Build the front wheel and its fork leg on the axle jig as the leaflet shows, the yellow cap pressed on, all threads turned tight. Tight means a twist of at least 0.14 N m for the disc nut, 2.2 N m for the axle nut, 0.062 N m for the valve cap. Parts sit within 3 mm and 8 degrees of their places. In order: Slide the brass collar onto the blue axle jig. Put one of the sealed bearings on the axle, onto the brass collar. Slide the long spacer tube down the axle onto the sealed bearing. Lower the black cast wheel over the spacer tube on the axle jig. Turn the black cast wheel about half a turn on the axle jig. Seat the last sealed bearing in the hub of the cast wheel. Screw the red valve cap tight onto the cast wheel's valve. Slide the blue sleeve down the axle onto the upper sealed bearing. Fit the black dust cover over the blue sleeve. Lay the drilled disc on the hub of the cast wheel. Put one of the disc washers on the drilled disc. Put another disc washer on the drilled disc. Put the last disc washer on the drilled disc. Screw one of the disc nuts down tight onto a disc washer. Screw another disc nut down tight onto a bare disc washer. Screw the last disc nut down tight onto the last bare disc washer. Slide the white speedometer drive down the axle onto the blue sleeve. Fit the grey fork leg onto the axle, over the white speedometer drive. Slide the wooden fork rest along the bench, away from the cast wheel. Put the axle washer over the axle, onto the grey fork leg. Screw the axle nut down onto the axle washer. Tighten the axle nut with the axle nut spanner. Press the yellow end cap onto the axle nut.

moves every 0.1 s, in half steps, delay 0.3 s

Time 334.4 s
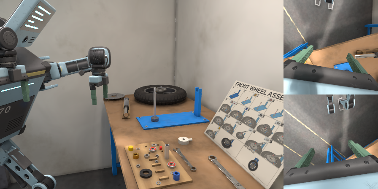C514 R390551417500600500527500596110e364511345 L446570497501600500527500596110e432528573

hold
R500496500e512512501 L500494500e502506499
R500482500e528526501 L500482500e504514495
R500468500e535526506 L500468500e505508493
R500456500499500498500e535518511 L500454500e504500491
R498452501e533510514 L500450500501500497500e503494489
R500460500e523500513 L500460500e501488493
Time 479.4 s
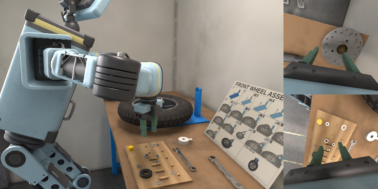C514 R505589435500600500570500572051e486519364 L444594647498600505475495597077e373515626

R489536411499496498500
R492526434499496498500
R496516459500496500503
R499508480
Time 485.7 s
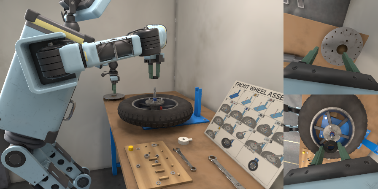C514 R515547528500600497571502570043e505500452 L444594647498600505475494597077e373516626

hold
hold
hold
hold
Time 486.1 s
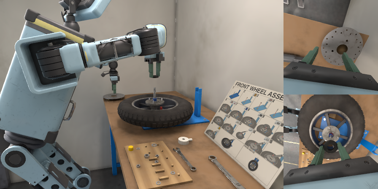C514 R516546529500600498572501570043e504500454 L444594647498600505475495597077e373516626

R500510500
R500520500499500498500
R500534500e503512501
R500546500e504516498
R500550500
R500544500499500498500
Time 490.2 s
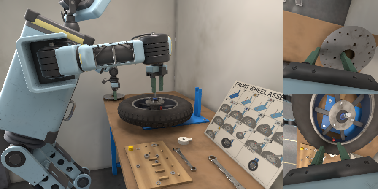C514 R518562501502600498572500570038e511506428 L445608646499600505476495597067e378518627

R507542403499500503495e480514411
R506542401e473518408
R506542401500500500500e467520409
R506542404e463518418
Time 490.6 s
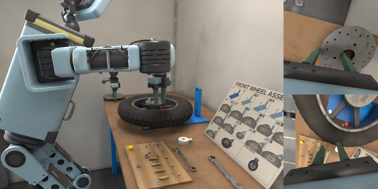C514 R520571480502600498572500570033e509511406 L445608646499600505476495597067e378518627

R505540402500500500496e458516421
R506542401e453514421
R506542401
R506540401
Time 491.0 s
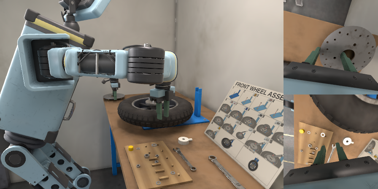C514 R521581458501600499572500570029e502515386 L445608646499600505476495597067e378518627

R506542401500500500495
R506544401
R506542401
R506538406e452500460
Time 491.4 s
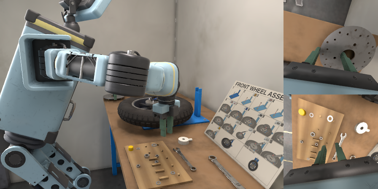C514 R523590436501600500572500570024e491519369 L445608646499600505476495597067e377518627

R506536413e458496468
R504528435
R501518459498500501497
R501508481
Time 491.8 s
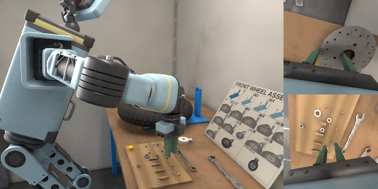C514 R524599415500600500572500570024e479520358 L445608646499600505476495597067e378518627

R502502495500500500500
hold
hold
hold
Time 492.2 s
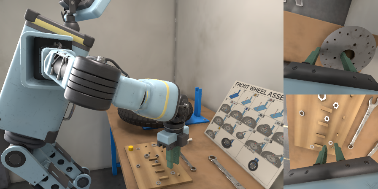C514 R525603407500600499572500570024e475520355 L445608646499600505476495597067e378518627

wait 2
L500496500
L500488500
L503474494501502502500
L509458484503504501500
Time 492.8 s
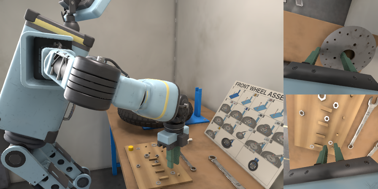C514 R525603407500600500572500570021e475520355 L445608646499600505476495597067e378518627

L519448463503508501500
L527450445503510501500
L535458429502514499500
L538462423502516499500
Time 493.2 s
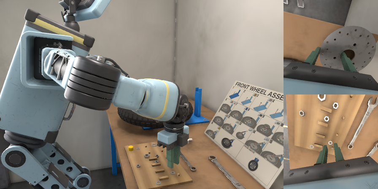C514 R525602407500600500572500570021e475520355 L446602644499600504478496597067e376517627

L539464420502516499500
L538464418501516502500
L538464418501516502500
L539464420502516499500
